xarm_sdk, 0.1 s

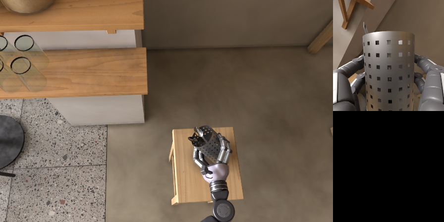R 724 -463 916, 98 3 -18, 14 -74 65, 82, tips 18 -48 146, 18 49 147, -18 46 147, -18 -43 147. Camera 485 -249 1885, 36 -6 -93, -6 -100 4
arm.set_servo_cartesian([723.6, -462.8, 916.2, 105.3, -47.3, 80.1])
arm.set_gripper_position(552)
arm.move_thumb(18.5, -48.4, 146.3)
arm.move_index(18.4, 49.4, 146.8)
arm.move_middle(-18.4, 45.9, 146.5)
arm.move_ring(-18.4, -42.9, 146.6)

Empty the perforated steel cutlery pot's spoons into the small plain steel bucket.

arm.set_servo_cartesian([708.3, -516.1, 894.0, 111.0, -40.1, 77.2])
arm.set_gripper_position(451)
arm.move_thumb(18.4, -21.7, 143.7)
arm.move_index(18.4, 11.6, 140.6)
arm.move_middle(-18.4, 6.0, 137.7)
arm.move_ring(-18.4, -5.7, 137.6)
